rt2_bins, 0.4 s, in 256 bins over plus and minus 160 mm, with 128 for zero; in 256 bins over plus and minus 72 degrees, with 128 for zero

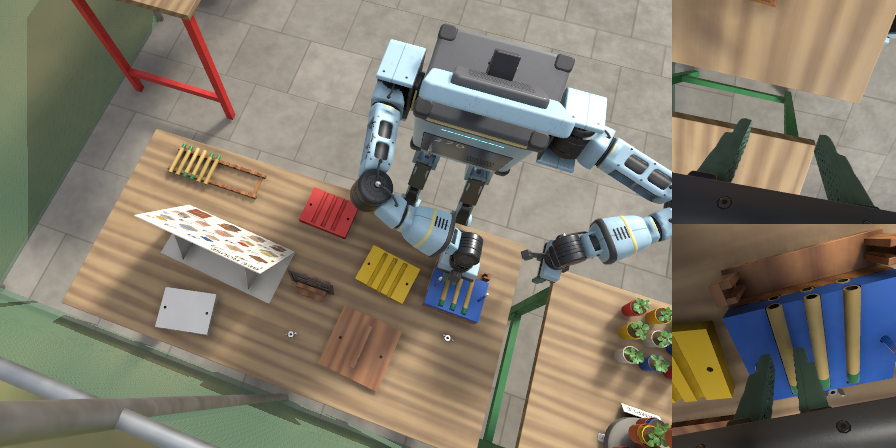R 448 83 97, 19 0 -98, 2 100 0, 20. L 333 328 114, 0 -1 -100, -100 0 0, 62. Base. Camera 859 -90 1540, -30 -14 -94, -34 94 -3

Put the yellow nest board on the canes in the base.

0 128 128 182 128 128 128 210 128 128 128 128 128 128 112 128 128 128
